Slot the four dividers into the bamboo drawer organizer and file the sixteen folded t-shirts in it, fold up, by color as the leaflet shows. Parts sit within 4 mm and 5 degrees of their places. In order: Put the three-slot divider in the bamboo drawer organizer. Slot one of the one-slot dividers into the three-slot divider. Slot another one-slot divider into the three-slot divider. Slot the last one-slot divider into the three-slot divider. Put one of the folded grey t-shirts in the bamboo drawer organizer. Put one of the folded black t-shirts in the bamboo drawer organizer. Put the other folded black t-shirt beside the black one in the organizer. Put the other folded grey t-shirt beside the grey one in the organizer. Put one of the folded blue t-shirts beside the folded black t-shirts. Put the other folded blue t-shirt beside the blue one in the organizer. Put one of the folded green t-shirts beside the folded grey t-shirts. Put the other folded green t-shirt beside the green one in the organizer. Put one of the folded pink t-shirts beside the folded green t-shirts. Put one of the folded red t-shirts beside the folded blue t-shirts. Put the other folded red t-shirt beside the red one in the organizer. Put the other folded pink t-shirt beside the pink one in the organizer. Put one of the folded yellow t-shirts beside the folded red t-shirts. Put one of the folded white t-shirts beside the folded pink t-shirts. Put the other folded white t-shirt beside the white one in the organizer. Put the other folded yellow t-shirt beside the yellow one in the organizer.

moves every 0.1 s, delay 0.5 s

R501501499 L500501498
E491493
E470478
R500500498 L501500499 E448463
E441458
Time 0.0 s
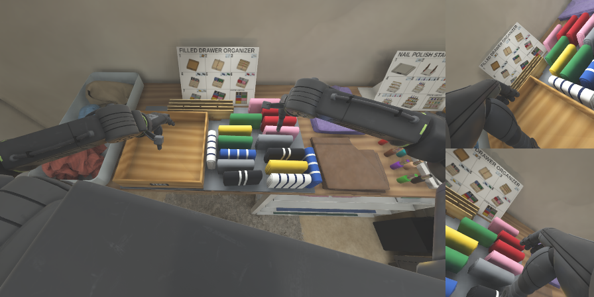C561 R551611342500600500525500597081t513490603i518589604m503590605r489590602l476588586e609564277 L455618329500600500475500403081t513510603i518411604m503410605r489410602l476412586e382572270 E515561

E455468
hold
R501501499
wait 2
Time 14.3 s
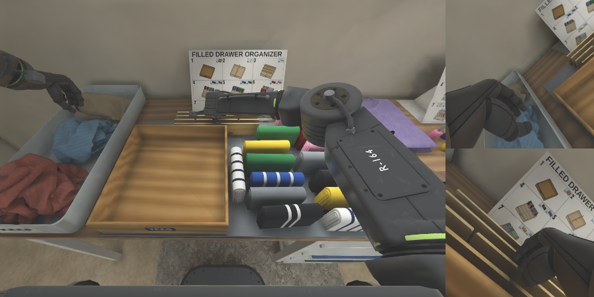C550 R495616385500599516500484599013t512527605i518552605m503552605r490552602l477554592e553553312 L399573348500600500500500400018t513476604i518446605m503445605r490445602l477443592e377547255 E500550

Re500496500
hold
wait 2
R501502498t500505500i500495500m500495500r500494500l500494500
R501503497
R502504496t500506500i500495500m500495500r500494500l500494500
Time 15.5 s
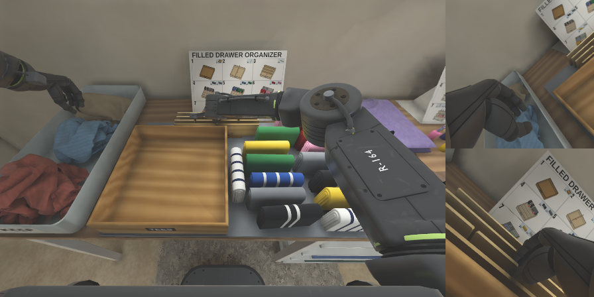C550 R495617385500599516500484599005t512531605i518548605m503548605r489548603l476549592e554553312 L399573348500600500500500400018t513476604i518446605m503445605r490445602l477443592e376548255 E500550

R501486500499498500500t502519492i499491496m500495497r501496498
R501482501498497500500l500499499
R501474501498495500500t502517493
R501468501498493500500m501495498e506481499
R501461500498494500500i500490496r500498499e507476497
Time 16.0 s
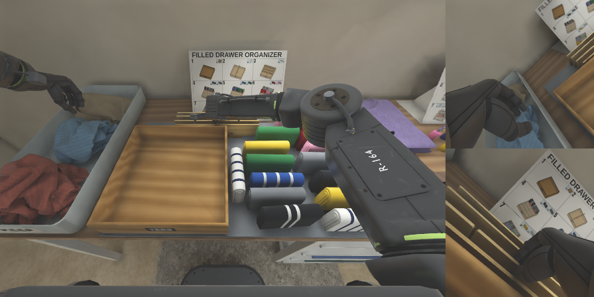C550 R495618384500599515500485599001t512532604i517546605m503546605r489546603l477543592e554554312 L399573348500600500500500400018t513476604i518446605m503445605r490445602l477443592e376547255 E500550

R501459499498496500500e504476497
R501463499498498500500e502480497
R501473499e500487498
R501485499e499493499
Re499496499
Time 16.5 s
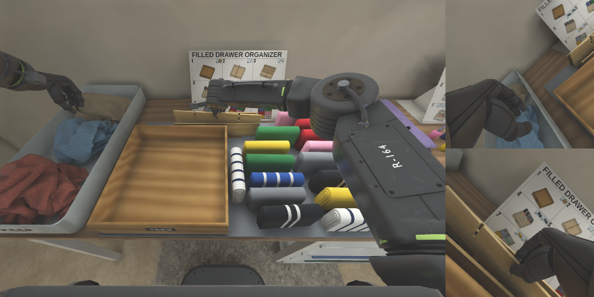C550 R495607385499599513493487599000t513533604i517547605m503545605r490544602l477542591e556548312 L399573348500600500500500400018t513476604i518446605m503445605r490445602l477443592e376547255 E500550

hold
R501500499
hold
R501499499
R501492498
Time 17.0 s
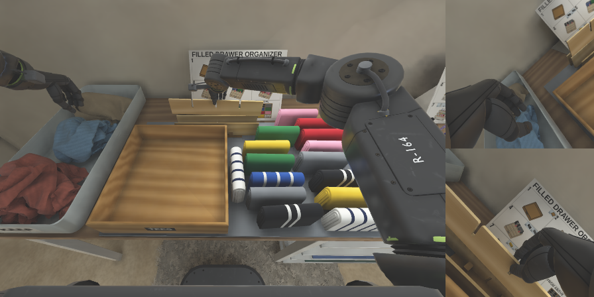C550 R495594385499599510490490599000t513533604i518546605m503545605r490544602l477542591e558541311 L399572348500600500500500400018t513476604i518446605m503445605r490445602l477443592e377547255 E500550

R500485496500499500500
R497482490500495500500t500517493r500499500
R493484484500490500500
R489490476500485500500
R485495471500481501500
R483499467500479501500e513495498
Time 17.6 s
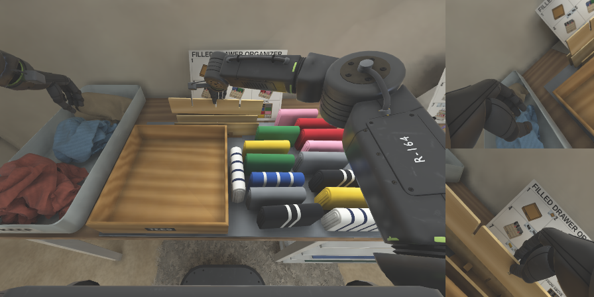C550 R495592385499599510490490599000t513533604i518546605m503545605r490544602l477542591e557540311 L399573348500600500500500400018t513476604i518446605m503445605r490445602l477443592e377547255 E500550

R482501465500478500500e511495498
R482501464499477500500e509496498
R482501464499477500500
R482501465499477500500
R481501465500478500500
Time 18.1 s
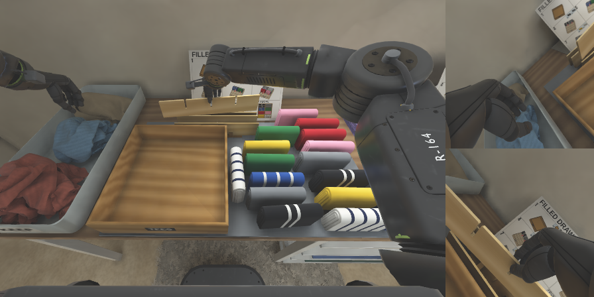C550 R490587377497599510471489595000t513533604i518546605m503546605r489545602l477542591e562536310 L399573348500600500500500400018t513476604i518446605m503445605r490445602l477443592e376547255 E500550

R481501465500478501500
R482502464499478501500
R482502464499477500500e501501500
R482501464499477500500e497501501
R481501464500477500500t499516493i499489495r500498499e495501501
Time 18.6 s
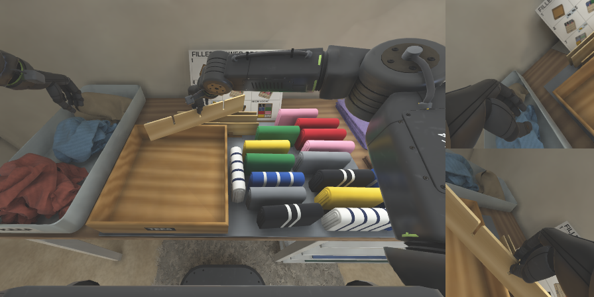C550 R482587361494599509440490580000t513533604i518546605m503546605r489545602l477542591e567535309 L399572348500600500500500400018t513476604i518446605m503445605r490445602l477443592e376547255 E500550

R481501464500478500500
R481501465500478500500
R481501465499478500500
R482501466499478501500
R484501469499480501500
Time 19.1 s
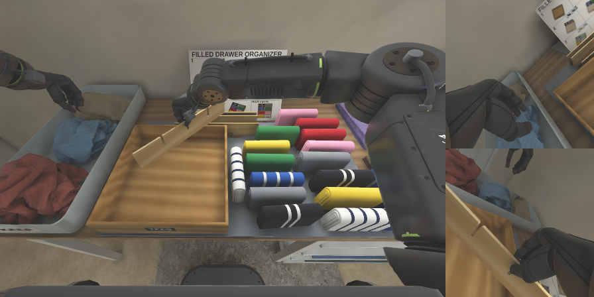C550 R473588346492599506417490555000t513533604i518546605m503546605r489545602l477542591e568536309 L399573348500600500499500400018t513476604i518446605m503445605r490445602l477443592e376547255 E500550

R488501475500484501500
R491501482500489500500
R495500489500494500500
hold
hold
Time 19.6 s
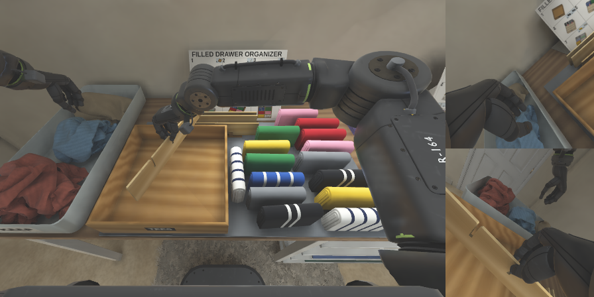C550 R464588331490599503403490524000t513533604i519546605m503545605r489545602l477542591e564539310 L399572348500600500500500400018t513476604i518446605m503445605r490445602l477443592e377547255 E500550

hold
R501508499501501499500
R501515500502502497500e494497500
R500525500502502496500e491502501
R500531500502500497500e493505501
R501537499501498498500e494515502
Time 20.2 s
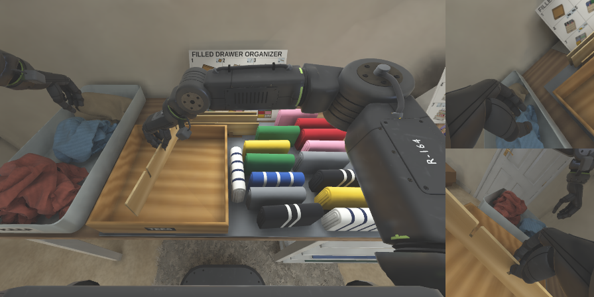C550 R461588325490599501401490511000t513533604i519546605m503545605r489545602l477542591e562542311 L399572348500600500500500400018t513476604i518446605m503445605r490445602l477443592e377547255 E500550

R502538499501495499500e497522502
R502537499501491500500e496526502
R502534499501488501500e497527501
R501528499500488501500
R501522499500489501500
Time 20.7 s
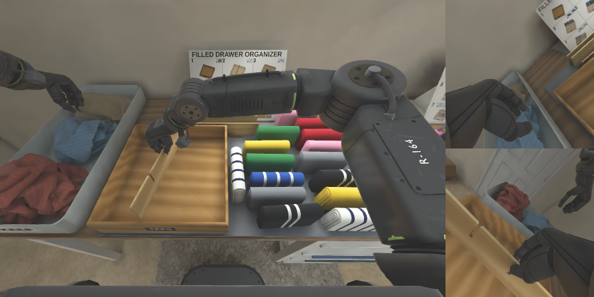C550 R461595326494600503401493513000t513533604i519546605m503545605r489545602l477542591e560543311 L399573348500600500500500400018t513476604i518446605m503445605r490445602l477443592e377547255 E500550

R501517498500493500500
R501514498
R501511498
R501509498
hold
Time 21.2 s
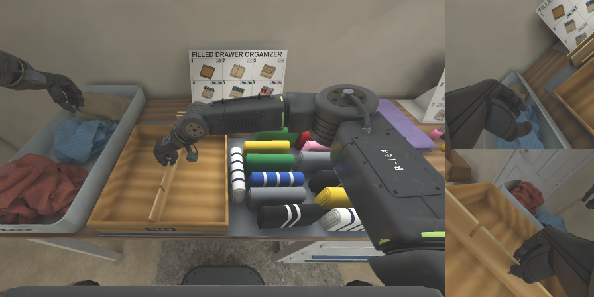C550 R461611326493600503400493499000t513533604i519546605m503545605r489545602l477542591e558555312 L399573348500600500500500400018t513476604i518446605m503445605r490445602l477443592e377547255 E500550

hold
hold
R501502499t501513495i498492497m500497498r501498499
Rt500504499i499497499m500499499r500499500
Rt500499500i500501500m500501500r500501500
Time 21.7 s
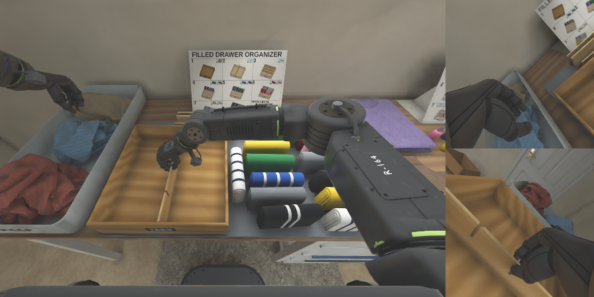C550 R461617326493600503400493493000t512533604i519546605m503545605r489545602l477542591e558560312 L399573348500600500500500400018t513476604i518446605m503445605r490445602l477443592e377547255 E500550

Rt500499500i501501500m500501500r500502500l500502500
Rt500498500i501502500m500502500r500502500l500503500
Rt500498500i501502500m500503500r500503500
Rt500494500i500506500m500506500r500507500l500507500
Ri499506500m500507500r500508500l500510500
Rt501495500
Rl500507500
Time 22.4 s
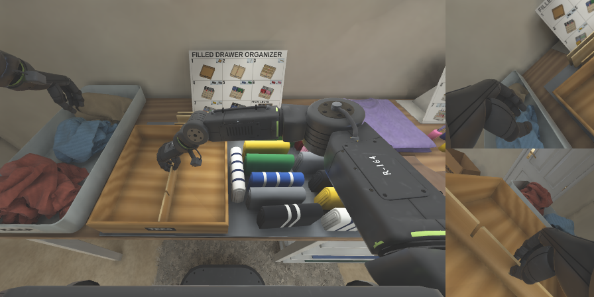C550 R461618326493600503400493493003t512531604i518547605m503546605r489546602l477542591e558560312 L399573348500600500500500400018t513476604i518446605m503445605r490445602l477443592e377547255 E500550

hold
hold
R501499499
R501492499
R501483499
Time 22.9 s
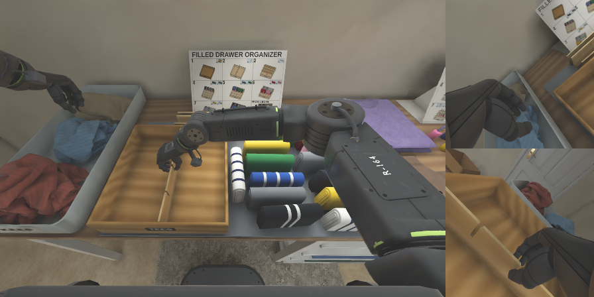C550 R461618326493600503400493493017t512525604i518554605m503554605r489555602l477554591e558560312 L399573348500600500500500400018t513476604i518446605m503445605r490445602l477443592e377547255 E500550

R501473499
R502466500e503478501
R506466505500503500500
R512472511500507500500
R520483519499513500500
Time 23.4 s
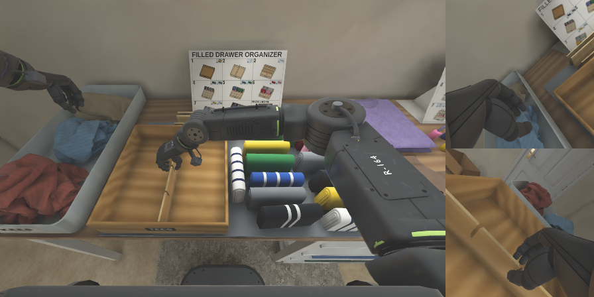C550 R461616326493600503400493493018t513524604i518554605m503555605r489555602l477556591e558560312 L399573348500600500500500400018t513476604i518446605m503445605r490445602l477443592e377547255 E500550

R526492526499519500500
R530498531499522499500
R531500532499522499500e520486496
R532501533499522500500e518487496
R532500533499522500500 L502501499
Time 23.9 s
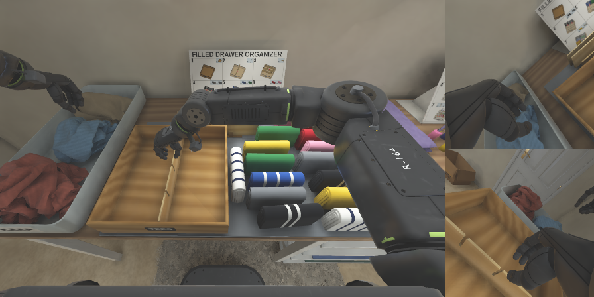C550 R464602329493600503400493498018t513524604i518554605m503555605r489555602l477556591e560552312 L399573348500600500500500400018t513476604i518446605m503445605r490445602l477443592e377547255 E500550

R532500533499523499500 L507503503
R531500533500523499500 L515505509
R532501533500523499500 L526510517
R532501533500522500500 L536515524
R532500533499522500500 L545518530
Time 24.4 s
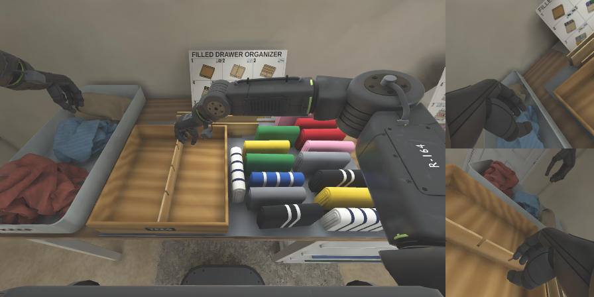C550 R476601343495600503405494531018t513524604i518554605m503555605r489555602l477556591e569546311 L399573348500600500500500400018t513476604i518446605m503445605r490445602l477443592e376547255 E500550

R532500533499522500500 L549520533
R531500533499523499500e501495499 L550521534
R531501533500523499500e500495499 L550521534
R531500532500522499500e496495501 L550521533
R531500532500522499500 L551520533e534499543
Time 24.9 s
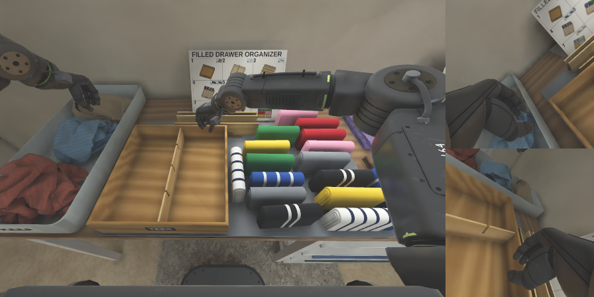C550 R490601358497600503421496562018t513524604i518554605m503555605r489555602l477556591e575544309 L409576355500600499499499400018t513476604i518446605m503445605r490445602l477443592e379547262 E500550

R532500532499522499500 L551520533e537500541
R532500533500523500500 L551520534e541502540
R532501533500523500500 L550521534e545505539
R530500532500522499500 L550521534
R527501528499522499500 L550521534
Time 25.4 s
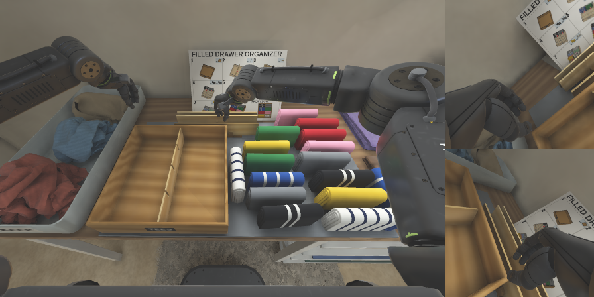C550 R504601373498600502447498585018t513524604i518554605m503555605r489555602l477556591e576543308 L430586371500600499499499400018t513476604i518446605m503445605r490445602l477443592e389546281 E500550

R523503524499521499500 L549522533
R520511520500517499500 L543528529
R518519518500512499500 L535533523
R513524513 L522533514
R506524506 L510527506
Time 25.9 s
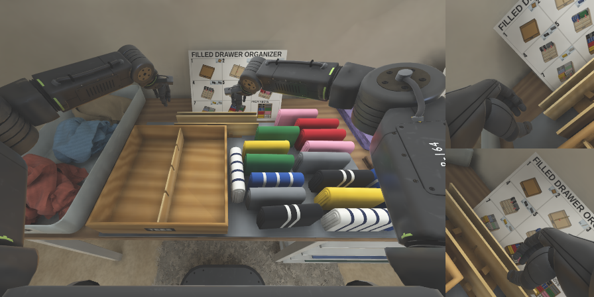C550 R518601388499600500479499598018t513524604i518554605m503555605r489555602l477556591e573543309 L452595386500600499499499400018t513476604i518446605m503445605r490445602l477443592e407548298 E500550

R502516501 L502517501
R500507498501500500500
hold
R500501498
hold
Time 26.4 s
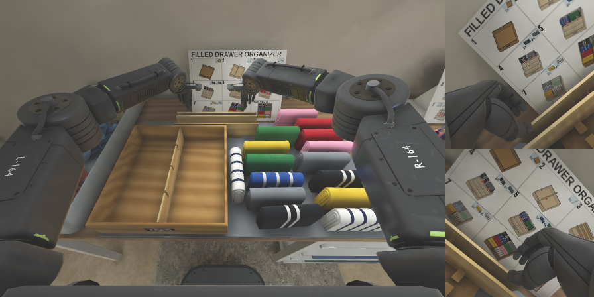C550 R525608397500600499500501600018t513524604i518554605m503555605r489555602l477556591e567549311 L468608397500600499499499400018t513476604i518446605m503445605r490445602l477443592e428556308 E500550

hold
hold
R499500498 L499500498
hold
L499500498
hold
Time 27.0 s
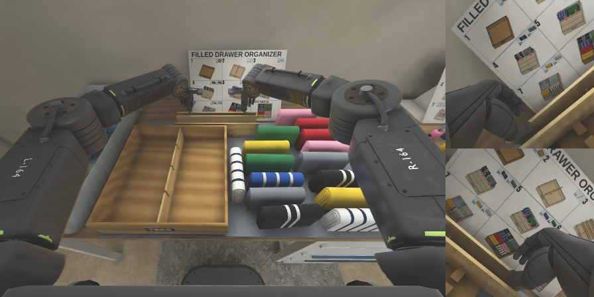C550 R526611397500600500500500600018t513524604i518554605m503555605r489555602l477556591e566551311 L468611397500600500499500400018t513476604i518446605m503445605r490445602l477443592e429558309 E500550

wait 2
R500505498t500501500r500497500l500498500 L500505499t500498500i500502500m500501500r500503500l500503500
R500511498t500506499i500498500m500499500 L500510499t501490498i500506499m500503499
R500515498t500502500 L500515499t500498500i500502500m500501500r500502500
R500516499t500503499 L500516499t501490497i500506498m500504499
R500515499t501509498i499495499m500498500 L500515499t499503501i500499500m500501500e505504500
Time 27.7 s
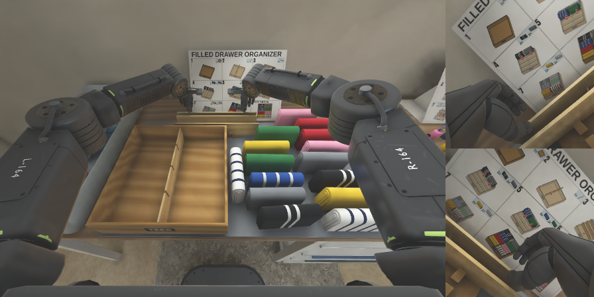C550 R526611397500600500500500600018t513524604i518554605m503555605r489555602l477556591e566551311 L468610397500600500499500400018t513476604i518446605m503445605r490445602l477443592e429558309 E500550

R500513499t500501500i499500500m500501500 L500513498e504502500
R500508498t500505499i500497499m500499500 Li500497501
Rt499495501i500502500m500499500
hold
Ri500502501
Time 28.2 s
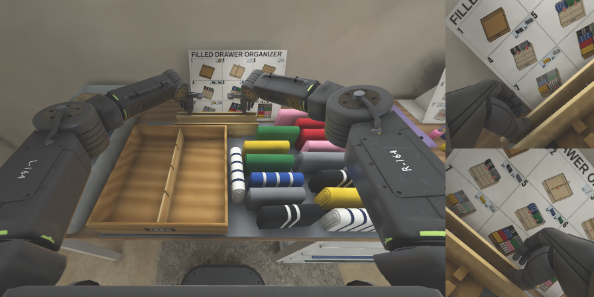C550 R525616397500600500500500600013t513528604i518552605m503554605r489552602l476554591e565554311 L467615398500600500499500400006t513468603i518451604m503448605r490448602l477446592e430560309 E500550

hold
L500501499
Rt500501500i500498500m500498500r500497500l500498500 Lt500497500i500502500m500502500r500503500l500504500
Rt500503501i500495500m500496501r500495500l500495500 Lt500495500i500505500m500504500r500505500l500506500
Ri500495500r500495500 Lm500504500r500505500l500506500
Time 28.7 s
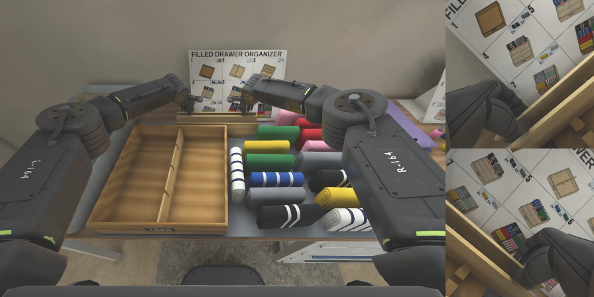C550 R525618397500600500500500600011t512528604i517552605m503552605r489552602l476554591e564555311 L467618398500600500499500400012t512473604i518448605m503448605r490448602l477446592e430561309 E500550

Rt500504500i500495500m500495500r500494500l501495500 Lt500495500i500505500m500504500r500506500l500506500
Rt500506500i500494500m500494500r500494500l501495500 Lt500496500i500505500m500504500r500505500l500505500
Rt500506500i500494500m500494500l500495500 Lt500501500i500505500m500505500r500505500
Rt501504499i500498499m500499499r501498499l500494500 Lt500500499i500500499m500505500r500500499
Rt501510496i500496498m500499498r501497499l500496500 Lt501491497i500503498m500500499r500502499l501503500
Rt502516493i499495497m500498498 Lt501484495i499505498m500499499r500502499
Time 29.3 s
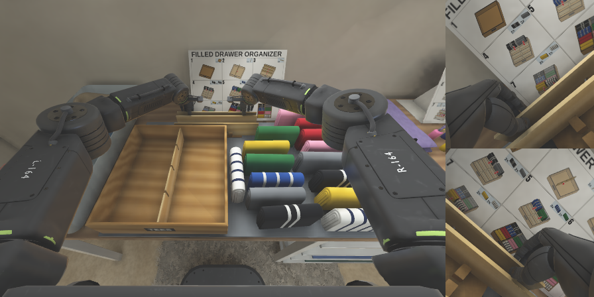C550 R525618397500600500500500600006t512530605i517548606m503549606r489547602l476550591e564556311 L467618398500600500499500400004t512469605i518452605m503452605r490452602l476451592e431561309 E500550

Rt502518493i499495497 Lt502480493i499507497m500501498
Rt502520493i499493497m500496499r500497499 Lr501503499l501502499
Rt502519493i500492497 Lt502483494m500503499r501504498l501503499
hold
Rr501496498 Li500507498
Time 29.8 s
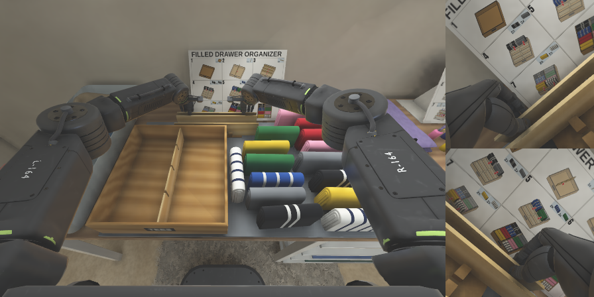C550 R525618397500600500500500600001t513530605i518544606m503545605r489544603l477543592e564555311 L467618398500600500499500400002t512470605i518455605m503455605r489455602l477456592e431561309 E500550

R500499498 L500499498r500503499
R500494498 L500494498
R500488498e499490501 L500487499
R501478498 L500478499
R501470498 L501471498
R500461498 L500461498
R499454498 L499454498
R497450494500501500500 L497449494
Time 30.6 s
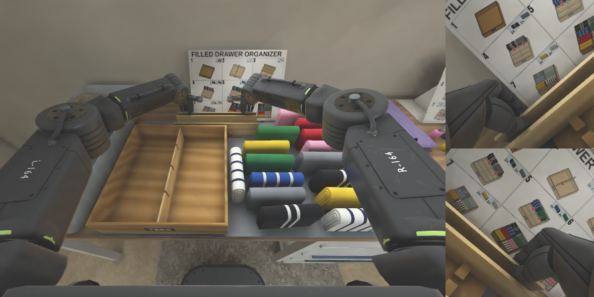C550 R525617397500600500500500600000t513531605i518543606m503544605r489544603l477542592e565555311 L467617397500600500499500400001t512469605i518456605m503455605r489456602l476457592e430561309 E500550

R492452487e502471496 L492452487
R482466473e505471494 L482466473e467478487
R471483460t501519493i499493497r500498499e505474494 L471483460
R464495451 L463496451t501483493r501504498l500502499
R461500448 L461500448
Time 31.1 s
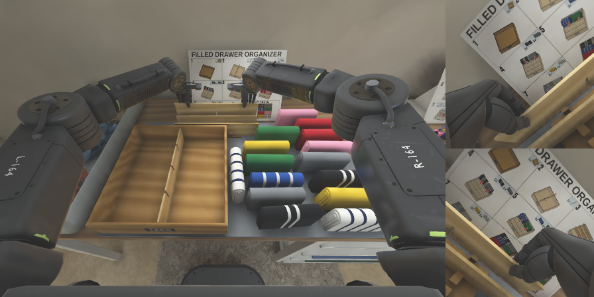C550 R525604397500600500500500600000t513531605i518543606m503544605r489543603l477542592e567547311 L467604397500600500499500400001t512469605i518456605m503455605r489456603l476457592e428554308 E500550

R461501447 L461501448
R462501447e492485497 L462501448
R463501448e486485498 L462502448
R463502448e483486498 L462502448
R464503450 L463502450
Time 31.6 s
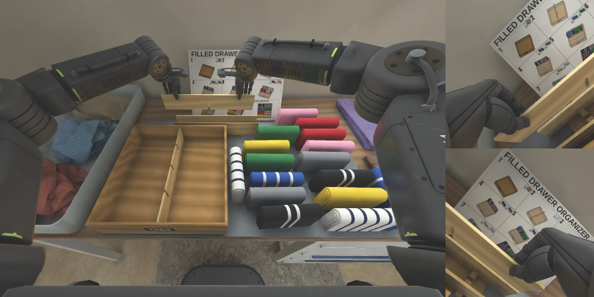C550 R516590385500600501501499600000t512531605i517543606m503544605r489544603l477542592e570535308 L458590386500600501499501400001t512469605i518456605m503455605r489456602l476457592e412546301 E500550

R467504454 L467504454
R477509467 L477509467
R487514480 L487515480
R496513492 L496513492
hold
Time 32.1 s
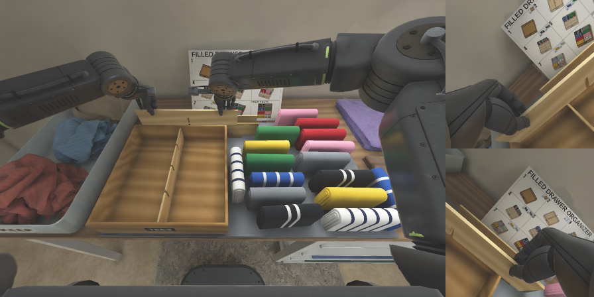C550 R499590363500600501501499600000t512531605i517543606m503544605r489544603l477542592e567528307 L442590363500600501499501400001t512469605i518456605m503455605r489456602l476458592e390547283 E500550

hold
L500500498
L500500498
R501501499 L500501499t501483494m500501499l502501499
R501505500496500500500 L501505501497499500500
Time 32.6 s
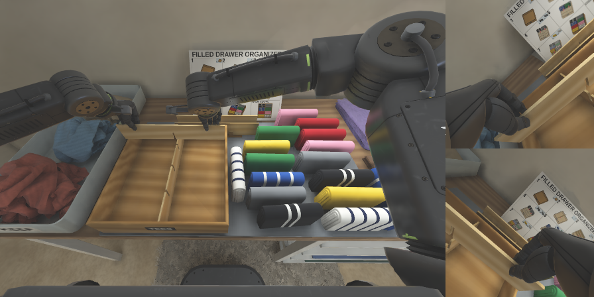C550 R490594350500600500501500600000t512531605i517543606m503544605r489544603l477542592e561528308 L432594350500600500499500400001t512469605i518456605m503455605r489456602l476458592e382550270 E500550

R501510501493500500500 L501510503494500500500
R501514501 L501514502494500500500
R501516501497500500500 L500517501i499506497l500501500e504499507
R501521499 L500521499
R501525498 L500525498
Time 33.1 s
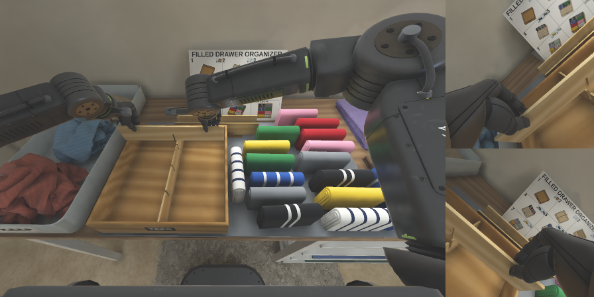C550 R490594350500600500501500600000t512531605i517543606m503544605r489544603l477542592e560528308 L432594350500600500499500400001t512469605i518456605m503455605r489456602l476458592e382550269 E500550

R500525499e495510502 L500528498
R499522500 L500524500
R500518499 L500519500
R501517498 L501517499
R501520499 L501520499
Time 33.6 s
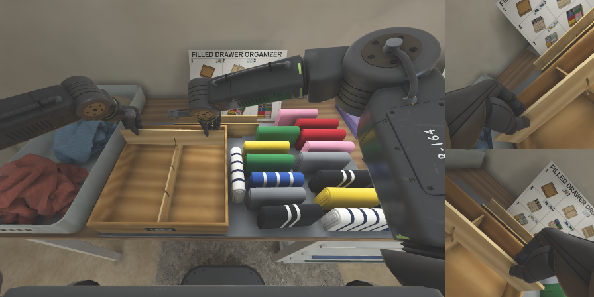C550 R490601350500600493501507600000t512531605i517543606m503544605r489544603l477542592e559533309 L432600351500600494499494400001t512469605i517456605m503455604r489456602l477457592e383550272 E500550

R501524500 L501523500e503504505
R501521500 L501521500e503503505
R501515500 L501515500e503501505
R501508499t503520492i500493497m501498499 L501508499
hold
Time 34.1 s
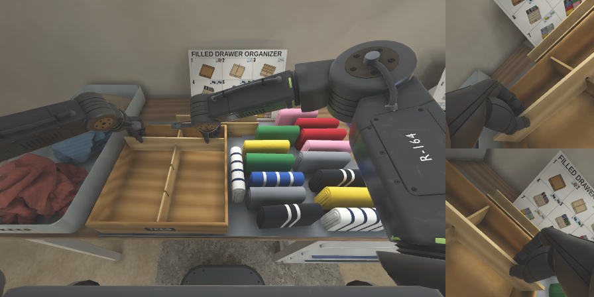C550 R489609350500600493501507600000t512531605i517543606m503544605r489544603l477542592e558537310 L431609351500600493499493400001t512469605i517456605m503455604r489456602l477457592e383554273 E500550

Li500505499l499502499
hold
hold
hold
hold
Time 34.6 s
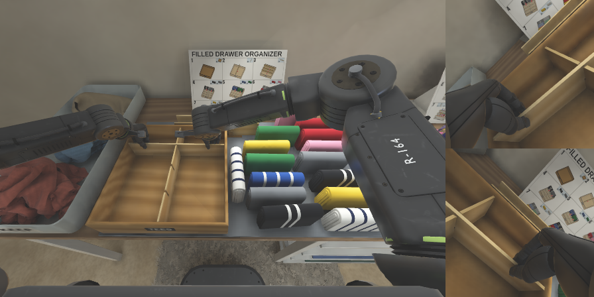C550 R490617350500600493501507600000t512531605i517543606m503544605r489544603l477542592e557542311 L432617351500600493499493400001t512469605i517456605m503455604r489456602l477457592e384555274 E500550

L502500500
Ll502502500
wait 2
Rt501515495i499495498m500499500 Lt501487496i500505498m500501500l501502499
Rt500505499i500498500r500499500 Lt500495499i500502499r500501500l500501500
Rt500499500i500501500m500501500r500501500l500501500 Lt500501500i500499500m500499500r500499500l500499500
Rt500499500i500502501r500502500l500502500 Li500498500m500498500r500498500l500498500
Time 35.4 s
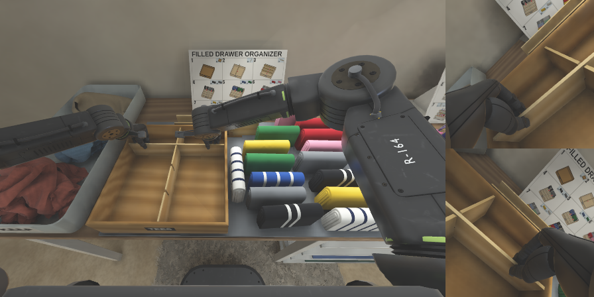C550 R490617350500600493501507600000t512531605i518543606m504544605r489544603l477542592e557542311 L432617351501600493499493400001t512469605i518456606m503455605r489456602l475457592e384555274 E500550

Rt500499500i500503501m500503500r500503500l500503500 Lt500501499i500498500m500497500r500498500l501499499
Rt500499500i500504501m500503500r500503500l500503500 Lt500502499i500497500m500497500r500497500l500497500
Rt500496499i500508500m500506500r500507500l500507500 Lt501505500i500493500m500494500r500493500l500492500
Rt500493499i500512500m500508500r500508499l500510500 Lt501506500i500491500m500493500r500492500l500490500
Rt500496499i500511500r500508500l500508500 Lt501504500i500493500r500493500l500491500
